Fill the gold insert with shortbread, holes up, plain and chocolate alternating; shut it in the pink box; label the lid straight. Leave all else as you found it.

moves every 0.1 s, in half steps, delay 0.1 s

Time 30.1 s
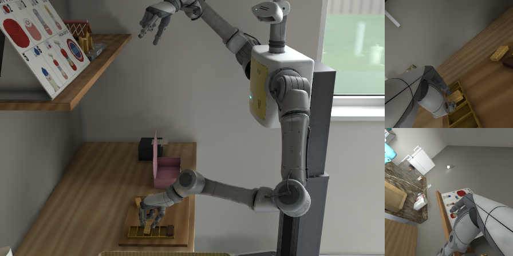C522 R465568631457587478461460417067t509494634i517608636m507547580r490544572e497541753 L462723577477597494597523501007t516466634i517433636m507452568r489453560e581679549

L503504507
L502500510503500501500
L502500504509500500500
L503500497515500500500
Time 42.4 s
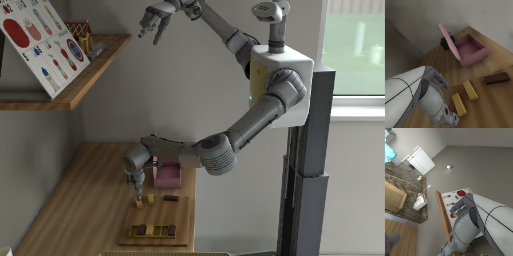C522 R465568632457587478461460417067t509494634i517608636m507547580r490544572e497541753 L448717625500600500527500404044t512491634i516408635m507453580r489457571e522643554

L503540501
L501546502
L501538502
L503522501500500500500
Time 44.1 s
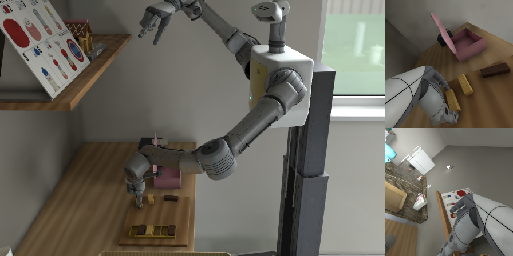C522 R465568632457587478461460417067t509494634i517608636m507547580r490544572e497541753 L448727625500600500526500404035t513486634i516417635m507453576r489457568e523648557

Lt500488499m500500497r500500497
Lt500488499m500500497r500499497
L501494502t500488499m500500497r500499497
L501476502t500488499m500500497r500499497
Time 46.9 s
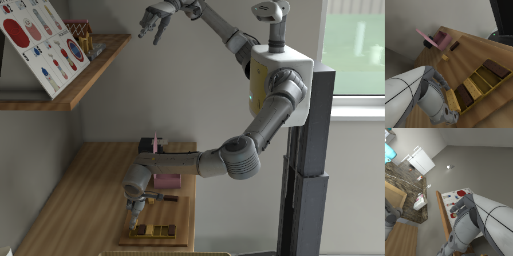C522 R465568631457587478461460417067t509494634i517608636m507547580r490544572e497541753 L450719577477597492499492400036t513486634i517418636m507451567r489453560e539638539

L502516505503498501500t500488499
L502516504t500488499
L502512504500500500500t500488499
L502508504t500488499e490502507
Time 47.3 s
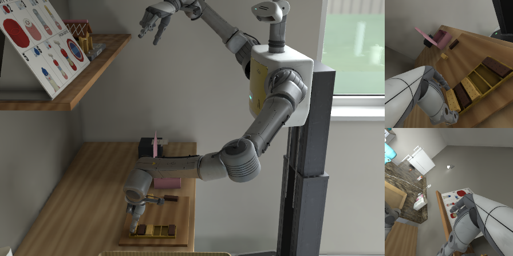C522 R465568631457587478461460417067t509494634i517608636m507547580r490544572e497541753 L450723578477597493500493400036t513486634i517418636m507451567r489453560e539641540

L503504507t500488499
L502500510t500488499
L504500505507500501500t500488499
L504500498516500502500t500488499
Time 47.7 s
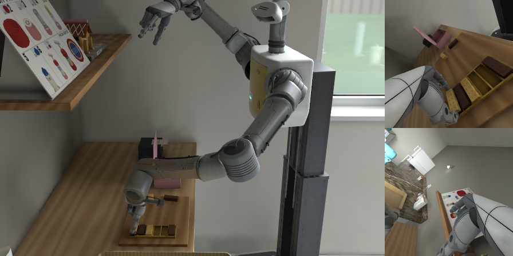C522 R465568631457587478461460417067t509494634i517608636m507547580r490544572e497541753 L450724579477597494500494400036t513486634i517418636m507451567r489453560e538641541

L507500497513500501500t500488499
L509502500505500498500t500491499i500508499
L504502500500500491500t500497500i500503500
L499502503501500487500t500501500i500499500
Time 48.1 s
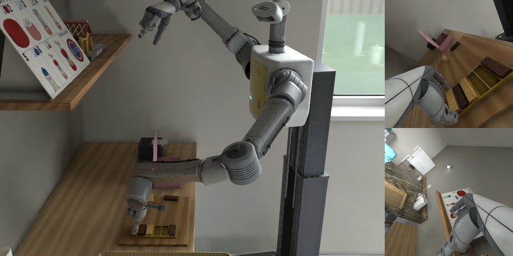C522 R465568631457587478461460417067t509494634i517608636m507547580r490544572e497541753 L452725578478598501500501400036t513486634i517417636m507451567r489453560e540643541

L497500503500500491500
Lt500501500i500499500
Lt500501500
Lt499503500i500497500
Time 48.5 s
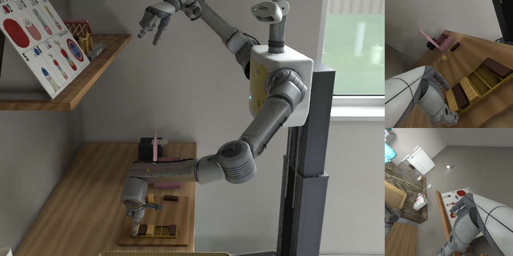C522 R465568632457587478461460417067t509494634i517608636m507547580r490544572e497541753 L451726578483599501500502400039t512488634i517415636m507451567r489453560e537643543

Lt499505500i500493500m500501504r500501503
Lt499504500i500493500m500502507r500501505
L502492504t500501500m500502508r500501506
L502472504t500499500m500500507r500501506
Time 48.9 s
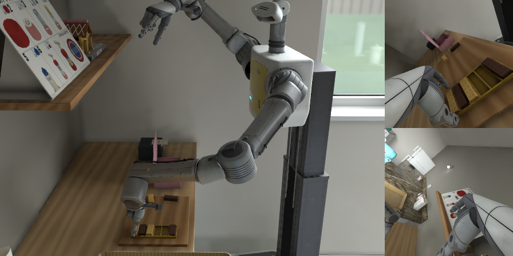C522 R465568631457587478461460417067t509494634i517608636m507547580r490544572e497541753 L451726578483599501500501400046t511493634i517409636m507453573r489454564e537643543

L502454510499500498500t501498500m500500505r500501505
L507460541500496496500m500500504r500502504
L513476578501494493500m500500502e486488504
L515488603500492491500e479494512
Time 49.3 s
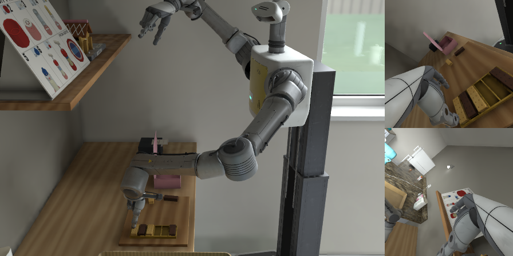C522 R465568631457587478461460417067t509494634i517608636m507547580r490544572e497541753 L452719584485599501502502400044t512491634i517408636m507453580r489456571e537640541

L515494614500490489500e473502518
L516498620500490489500e469508525
L516496620500490491500e467512530
L517494617500490491500e464512533
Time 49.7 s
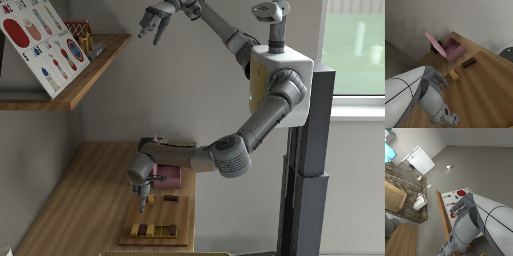C522 R465568632457587478461460417067t509494634i517608636m507547580r490544572e497541753 L455718609493600500509500400044t512491634i517408636m507453580r489457571e532639544

L516496611500492491500e463512536
L515496592501494493500
L510498568502494495500
L507498536
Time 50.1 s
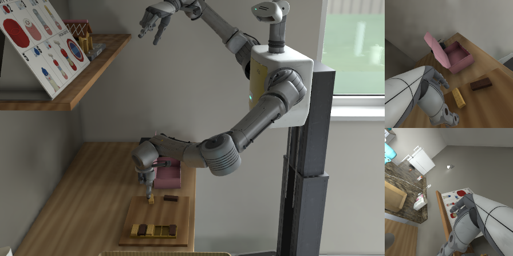C522 R465568632457587478461460417067t509494634i517608636m507547580r490544572e497541753 L459717630500600500515500401044t512491634i517408636m507453580r489457571e525642551

L505498511
hold
hold
hold
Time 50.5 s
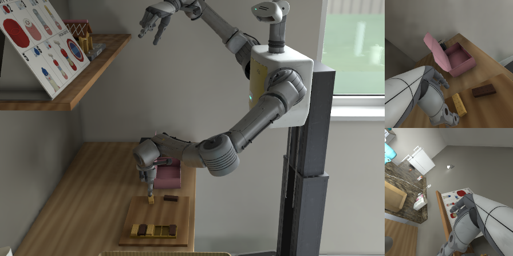C522 R465568631457587478461460417067t509494634i517608636m507547580r490544572e497541753 L459717633500600500516500401044t512491634i517408636m507453580r489457571e524643553

L501498502
hold
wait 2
L502518504
L502538504
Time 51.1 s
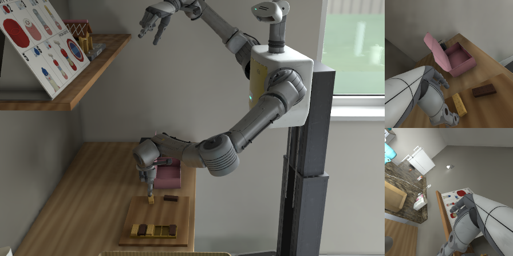C522 R465568632457587478461460417067t509494634i517608636m507547580r490544572e497541753 L459718633500600500516500401044t512491634i517408636m507453580r489457571e524643553

L502546504
L503540501
L503522501
L503506501498500501500
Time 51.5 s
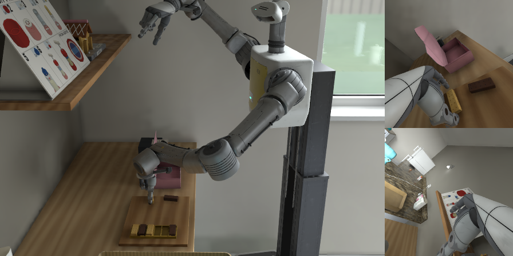C522 R465568632457587478461460417067t509494634i517608636m507547580r490544572e497541753 L459727633500600500516500401044t512491634i517408636m507453580r489457571e524648555

L503498501
Lt500501500i500501500
Lt501497500i500504500
Lt501494500
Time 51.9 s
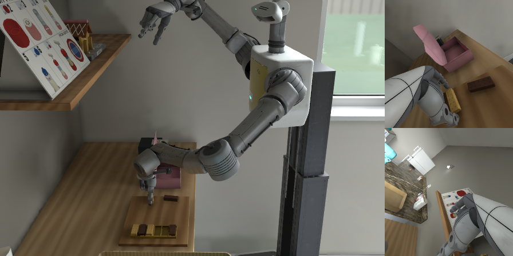C522 R465568632457587478461460417067t509494634i517608636m507547580r490544572e497541753 L459727633500600500516500401044t512491634i517408636m507453580r489457571e524648556

Lt502491500i500504500
Lt500498500i499504500
Lt500498500i499504500
Lt499500500i500503500
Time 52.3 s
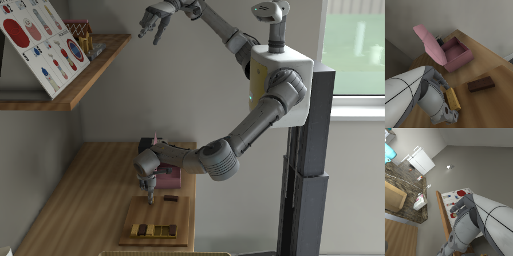C522 R465568632457587478461460417067t509494634i517608636m507547580r490544572e497541753 L459727633500600500516500401036t513485634i516413636m507453580r489457571e524648556

Lt500494499i501506499m500500498r500500498
Lt500490499i501510499m500500496r500500497
Lt500490499i501509499r500500497
Lt500488499i501511499m500500497r500500497
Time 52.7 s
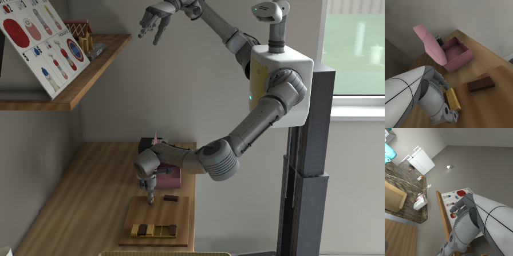C522 R465568632457587478461460417067t509494634i517608636m507547580r490544572e497541753 L459727633500600500516500401034t513485634i516415635m507453577r489457569e524648556

Lt500488499i501511499m500500497r500500497
Lt500488499m500500497r500500497
Lt500488499m500500497r500499497
Lt500488499m500500497r500499497
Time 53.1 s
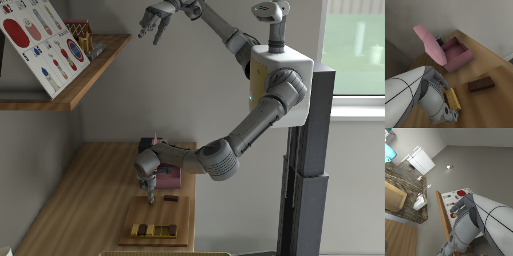C522 R465568632457587478461460417067t509494634i517608636m507547580r490544572e497541753 L459727633500600500516500401034t513484634i516415635m507453573r489457565e524648556

L503494501t500488499m500500497r500499497
L503472501t500488498m500500497
L505452496t500488498m500499497r500499498
L515456465498504505500t500489498
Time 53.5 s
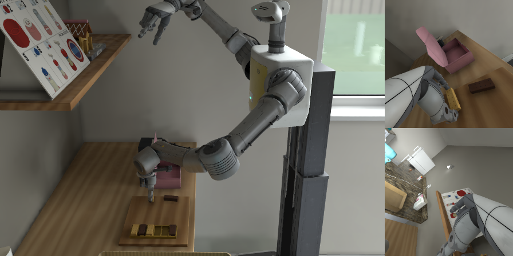C522 R465568632457587478461460417067t509494634i517608636m507547580r490544572e497541753 L459723633500600500516500401033t513484634i516415636m507453569r489455562e524647555

L526472431497506508500t500489499i501512499m500499499r500498499e535466451
L536486403496508511500t500489499
L542494387494510511500t500489499
L544500382492512512500t500488499
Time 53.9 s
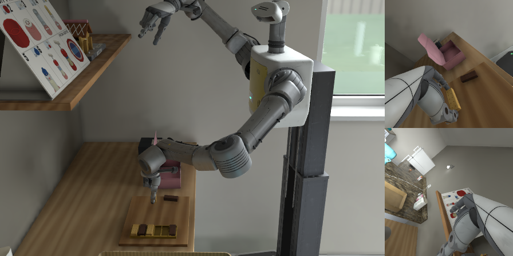C522 R465568632457587478461460417067t509494634i517608636m507547580r490544572e497541753 L464718616493600497511498401034t513484634i516415636m507452568r489453560e532640544

L544500382492512512500t500488498
L545500384492510512500t500488498
L543500389492510512500t500488498e564464463
L536500408493510510500t500488499
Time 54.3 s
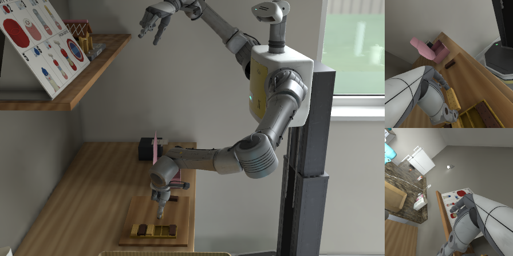C522 R465568631457587478461460417067t509494634i517608636m507547580r490544572e497541753 L473719590482598493503494400034t513484634i516415636m507452568r489453560e549633532

L525498434496506506500t500488499
L513498466497502503500t500488499
L504498489t500488499
Lt500488498
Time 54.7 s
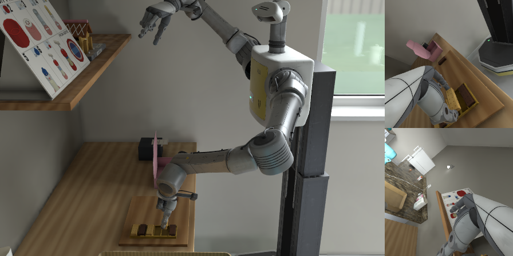C522 R465568631457587478461460417067t509494634i517608636m507547580r490544572e497541753 L477718577477597492500491400034t513484634i516415636m507452568r489453560e558628528

Lt500488498
Lt499488498
Lt499489499
Lt499489499
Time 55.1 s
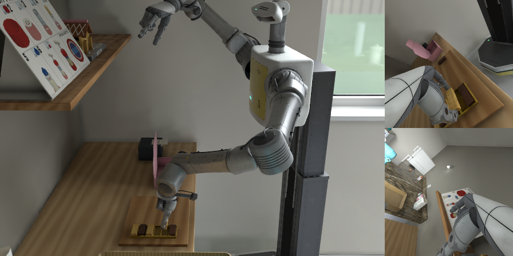C522 R465568631457587478461460417067t509494634i517608636m507547580r490544572e497541753 L477719577477597491500491400034t513484634i516415636m507452568r489453560e558628528

Lt499489499
Lt499488499
Lt499488499
L502498504t499488498
L503506501503502501500t499488498
L503514501504504500500t499488498
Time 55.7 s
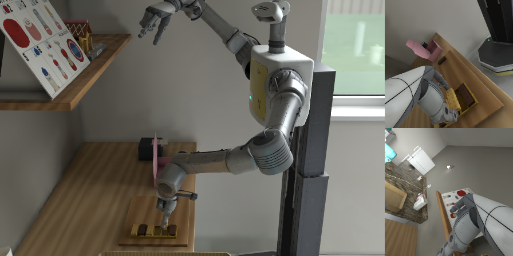C522 R465568631457587478461460417067t509494634i517608636m507547580r490544572e497541753 L477719577477597491500491400034t513484634i516416636m507452568r489453560e558628528

L503516501t499488499
L501516502t499488499
L502512504t499488499
L502508505t499488498
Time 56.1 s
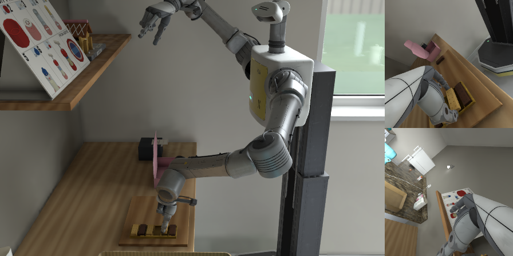C522 R465568631457587478461460417067t509494634i517608636m507547580r490544572e497541753 L477723577477597494498493400034t513484634i516416636m507452568r489453560e558631528

L503504507t499488498
L501500508t499488498
L502500504509500500500t499488499
L504502498515500500500t499488499
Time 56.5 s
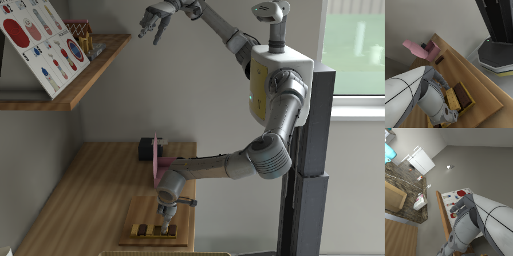C522 R465568631457587478461460417067t509494634i517608636m507547580r490544572e497541753 L477724578477597494498494400034t513484634i516416636m507452568r489453560e558632529

L508502499513500499500t499488499
L509500500506500499500t499491499i501509499
L505502502501500493500t500497500i500503500
L499502503501500487500t500501500i500499500
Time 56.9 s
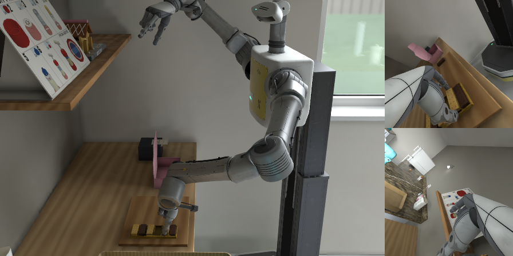C522 R465568631457587478461460417067t509494634i517608636m507547580r490544572e497541753 L479725577478598502498502400034t513484634i516415636m507452568r489453560e559634529

L497500503500500489500
Li500499500
Lt500501500i500499500
Lt499503500i500497500
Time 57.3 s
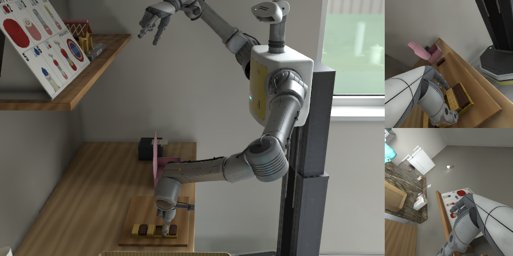C522 R465568631457587478461460417067t509494634i517608636m507547580r490544572e497541753 L478725578484599502498502400037t513486634i516414636m507452568r489453560e556635530

Lt499506500i500494500m500501504r500501503
Lt499504500m500501507r500501505
L501494502t500501500m500502508r500501506
L501476502m500500507r500501506
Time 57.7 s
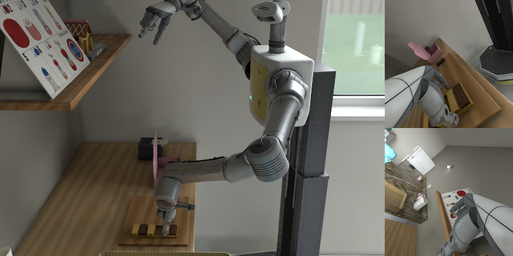C522 R465568631457587478461460417067t509494634i517608636m507547580r490544572e497541753 L478725578484599502498502400044t512491634i516408636m507453573r489454564e556635530

L498454505500496500500m500500505r500501505e499474494
L484446527503482497500r500502504e490474498
L469450549506466493500e479480503
L465460568507452490500
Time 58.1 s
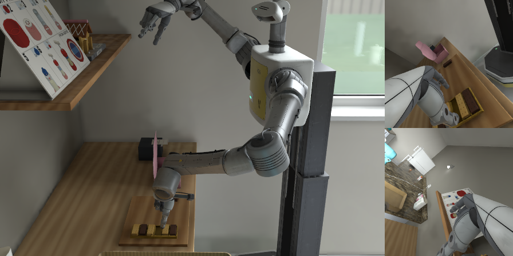C522 R465568631457587478461460417067t509494634i517608636m507547580r490544572e497541753 L476716581486599502508503400043t512490634i516408636m507453579r489456570e556630529

L470470579508444488500m500500501
L485484583510440489500
L503498586510440489500
L516506589510442489500
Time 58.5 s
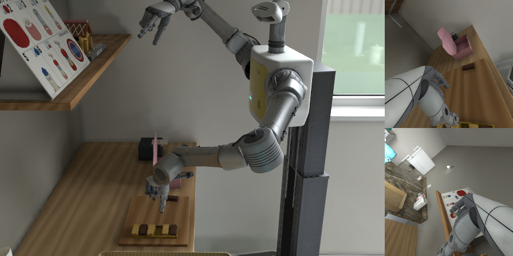C522 R465568632457587478461460417067t509494634i517608636m507547580r490544572e497541753 L471712597495600503548505413043t512490634i516408636m507453580r489457571e552628530

L523510591511440491500
L522514589509440491500
L521516587509440490500
L520514585509440490500
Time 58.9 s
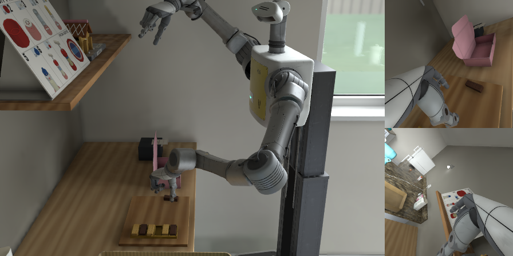C522 R465568631457587478461460417067t509494634i517608636m507547580r490544572e497541753 L475714617501600510581505442043t512490634i516408636m507453580r489457571e556648534

L520514581507442490500
L518510566506452493500
L515508548505464496500
L510504526503482497500
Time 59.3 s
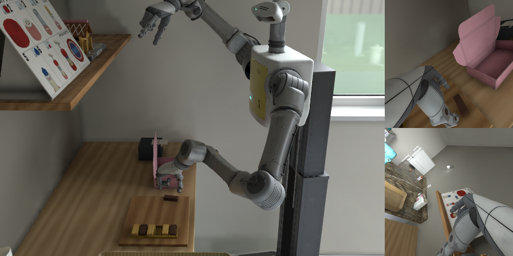C522 R465568632457587478461460417067t509494634i517608636m507547580r490544572e497541753 L479717632503599517597501477043t512490634i516408636m507453580r489457571e559672549

hold
hold
L503500501498500501500
hold
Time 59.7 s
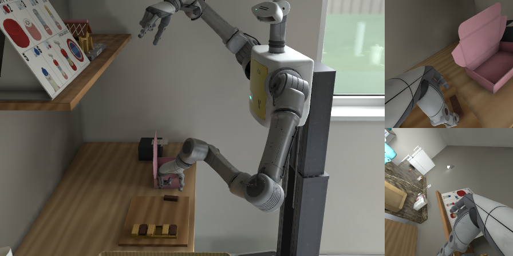C522 R465568631457587478461460417067t509494634i517608636m507547580r490544572e497541753 L479717634503598517598500482043t512490634i516408636m507453580r489457571e560676553

hold
L501498502
hold
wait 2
L503520501500498500500
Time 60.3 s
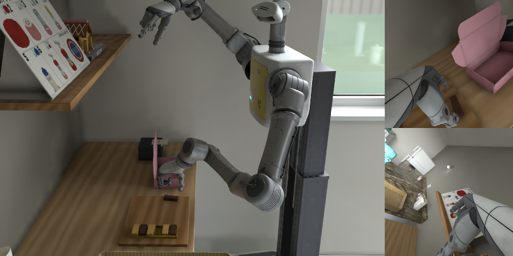C522 R465568632457587478461460417067t509494634i517608636m507547580r490544572e497541753 L479717634503599517598500482043t512490634i516408636m507453580r489457571e559676553

L503540501
L503546501
L502540499
L502524499
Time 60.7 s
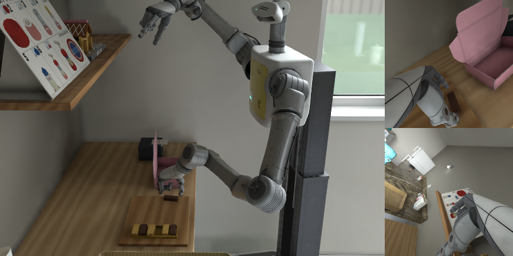C522 R465568632457587478461460417067t509494634i517608636m507547580r490544572e497541753 L479724634503598517599500483043t512490634i516408636m507453580r489457571e562679555

L503506501
hold
hold
Lt501497500i500503500
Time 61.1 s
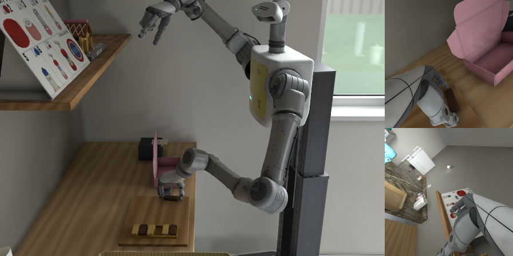C522 R465568632457587478461460417067t509494634i517608636m507547580r490544572e497541753 L480727634503598517599500483043t512490634i516408636m507453580r489457571e563680556

L501498502t501493500i500507500
Lt499500500i500500499
Lt500495500i500505500m500500498r500500499
Lt500501500i500502500m500499500r500500501
Lt500498500i500505500r500500501
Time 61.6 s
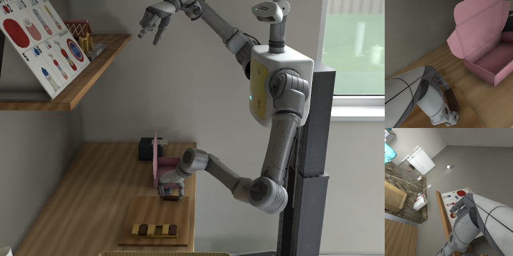C522 R465568632457587478461460417067t509494634i517608636m507547580r490544572e497541753 L479727634503598517599500483038t512487634i516411635m507453580r489457571e563680556

Lt500501500i500502500m500500501
Lt500496500i501506500m500500499r500500498
Lt500491499i501509499m500500496r500500497
Lt501489499i501510499r500500497
Lt501487499i501511499m500500497r500500497
